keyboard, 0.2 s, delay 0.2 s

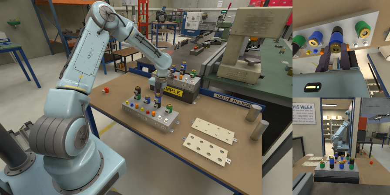R 84 413 664, 0 100 1, 81 0 -59, 27. Base. Camera 572, 0 55 84, 100 0 0

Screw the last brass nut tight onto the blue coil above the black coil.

> z15
